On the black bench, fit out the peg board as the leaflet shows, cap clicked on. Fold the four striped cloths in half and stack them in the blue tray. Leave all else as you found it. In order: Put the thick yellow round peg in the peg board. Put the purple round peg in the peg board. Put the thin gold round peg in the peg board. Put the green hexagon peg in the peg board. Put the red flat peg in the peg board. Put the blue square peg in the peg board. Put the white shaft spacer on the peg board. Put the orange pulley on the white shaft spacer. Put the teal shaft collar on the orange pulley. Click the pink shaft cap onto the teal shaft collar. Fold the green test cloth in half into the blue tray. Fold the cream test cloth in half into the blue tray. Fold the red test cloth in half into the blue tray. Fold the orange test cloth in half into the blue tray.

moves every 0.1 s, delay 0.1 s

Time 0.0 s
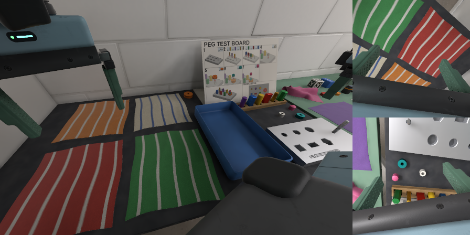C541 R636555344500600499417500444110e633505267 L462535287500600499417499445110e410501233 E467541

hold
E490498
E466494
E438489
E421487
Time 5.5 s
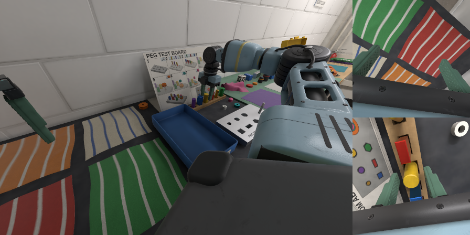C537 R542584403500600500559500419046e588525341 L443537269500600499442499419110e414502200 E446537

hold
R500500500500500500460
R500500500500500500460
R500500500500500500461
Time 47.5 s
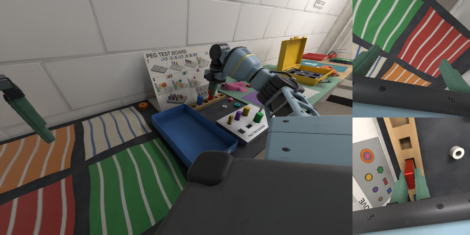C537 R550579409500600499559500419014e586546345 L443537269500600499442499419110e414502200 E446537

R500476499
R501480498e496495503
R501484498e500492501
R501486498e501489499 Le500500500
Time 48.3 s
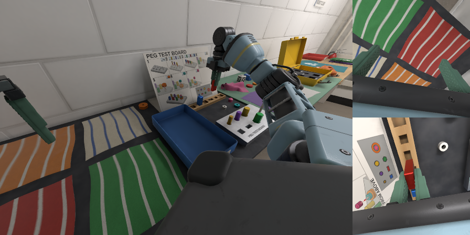C537 R551565406501600500559500419014e586541344 L443537269500600499442499419110e414502200 E446537

R503496490e509497494
R503497490e510500494
R503500491499500501500e508502496
R502502493e506503497
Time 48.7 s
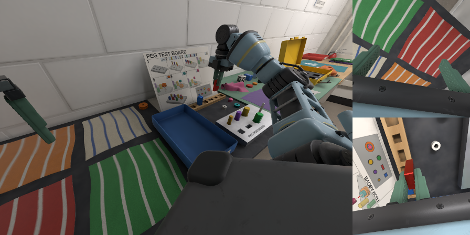C537 R552563403500600500559500419014e590541342 L443537269500600499442499419110e414503200 E446537

R501502496e504501497
R500501498
hold
hold
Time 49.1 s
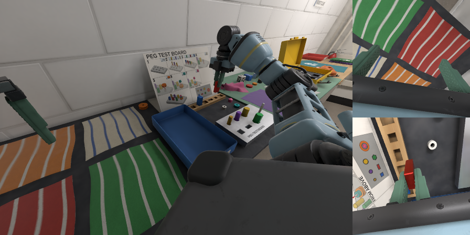C537 R552565401500600499559500419014e591542342 L443538269500600499442499419110e414503200 E446537

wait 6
R500499500
hold
R500499501
hold
hold
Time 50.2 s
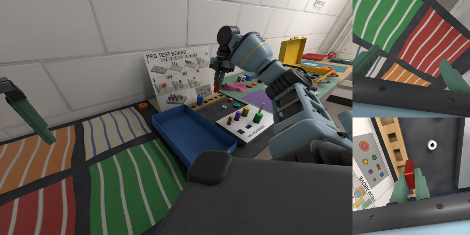C537 R553564401500600499559500419014e591542342 L443538269500600499442499419110e414503200 E446537

R500500500501500500500
hold
R501501499
R502504497
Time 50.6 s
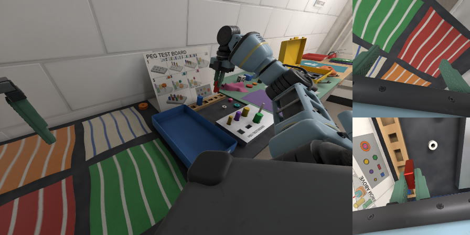C537 R553564401500600500559501419014e592542342 L443538269500600499442499419110e414503200 E446537

R504507495
R505508494
R506509492
R508511490
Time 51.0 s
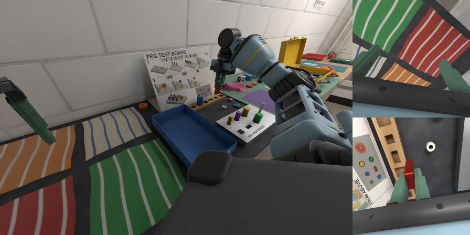C537 R554567399500600500559501419014e596544339 L443538269500600499442499419110e414503200 E446537

R510511489500501500500
R512509487
R513507485500502500500e518502486 Le500500500
R514504484500502500500e519497484 Le500500500
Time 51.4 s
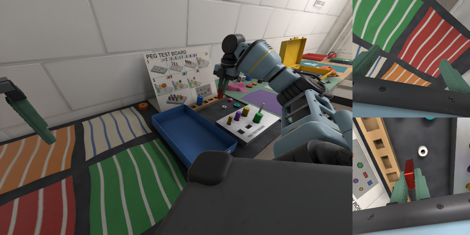C537 R559572394500600501558501419014e603546334 L443538269500600499442499419110e414503200 E446537

R515502482500502500500e519495483
R515498481500502500500e519491481
R515495480500502500500e519488480
R514492479e518485479
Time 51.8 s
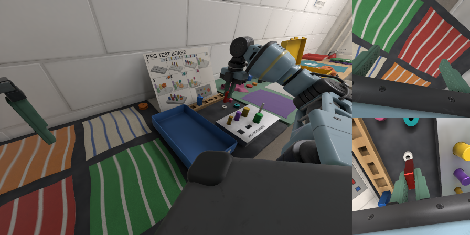C537 R565572386500600501555501417014e611542326 L443537269500600499442499419110e414503200 E446537

R512488479500502500500e517481478
R509486479e513476480
R506484480e511475480
R504483479e509474480
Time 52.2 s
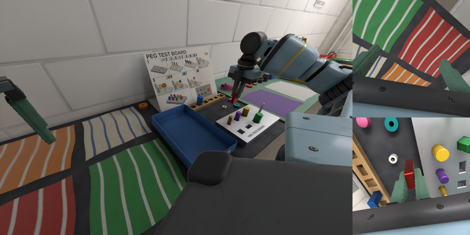C537 R570568377500600501554501416014e617533317 L443537269500600499442499419110e414503200 E446537

R502482479500500500500e507471479
R499482479e504470480
R495482480500499500500e502472481
R493483482e499473483
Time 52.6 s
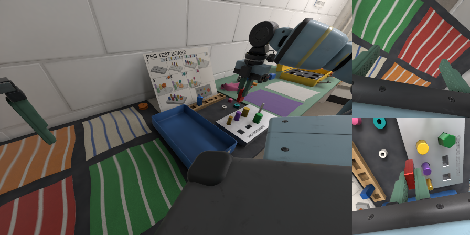C537 R570560368500600501554501416014e619520309 L443538269500600499442499419110e414503200 E446537

R492485483500498500500e498474484
R492488485e497478487
R492490487500499500500e497482489
R494493490500499500500e497487492
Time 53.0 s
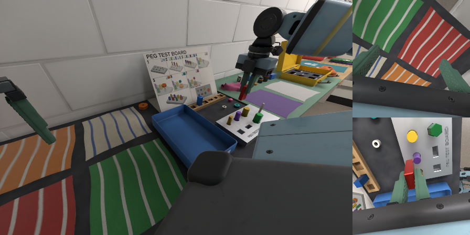C537 R567554361500600501555501417014e618511303 L443538269500600499442499419110e414503200 E446537

R496496494e498492495
hold
hold
R500500500
